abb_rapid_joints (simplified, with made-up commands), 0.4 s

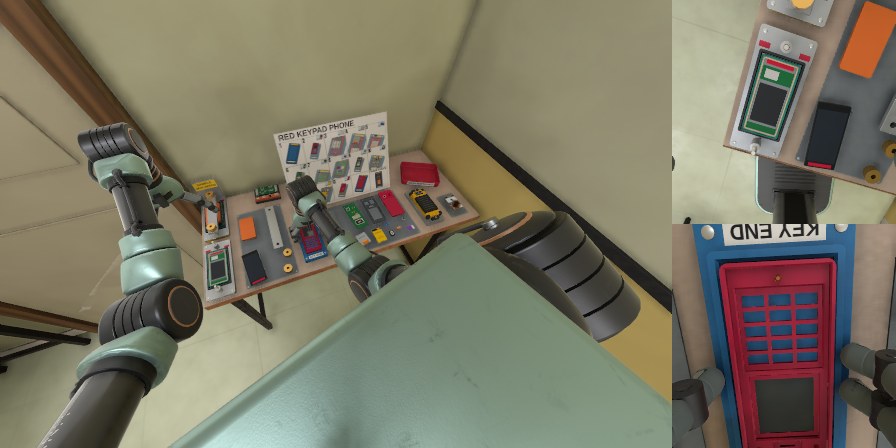R joints 20 -4 80 -3 -100 -74, 526 -210 33, 0 1 -100, 26 97 1, 68, tips 0 -44 145, 12 41 147, -12 41 147. L joints 52 -18 63 -12 -116 99, 626 89 244, 0 0 -100, 0 -100 0, 126, tips 0 75 145, 12 -74 147, -12 -74 147. Torso joints 823. Base. Head -35 55. Camera 114 -42 735, 46 -32 -82, -57 -82 0
T_ROB_R: MoveAbsJ [19.8,-3.7,80.3,-3.1,-99.9,-74.3], v10, fine, tool0;
T_ROB_R: g_MoveTo 68.2;
T_ROB_R: Set_thumb [0.0,-44.3,145.2];
T_ROB_R: Set_index [11.5,41.1,146.6];
T_ROB_R: Set_middle [-11.5,41.1,146.6];
T_ROB_L: MoveAbsJ [52.1,-17.6,62.7,-11.9,-115.7,98.9], v10, fine, tool0;
T_ROB_L: g_MoveTo 126.1;
T_ROB_L: Set_thumb [0.0,75.2,145.4];
T_ROB_L: Set_index [11.5,-74.1,146.5];
T_ROB_L: Set_middle [-11.5,-74.1,146.5];
Set_torso [822.8];
Set_base [0.0,0.0,0.0];
Set_head [-34.8,55.4];

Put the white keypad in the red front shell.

T_ROB_R: MoveAbsJ [20.1,-3.9,82.7,-3.2,-102.6,-74.4], v50, fine, tool0;
T_ROB_R: g_MoveTo 67.2;
T_ROB_R: Set_thumb [0.0,-42.8,145.2];
T_ROB_R: Set_index [11.5,41.1,146.7];
T_ROB_R: Set_middle [-11.5,41.1,146.7];
Set_base [-0.1,0.1,0.0];
Set_head [-34.7,55.3];
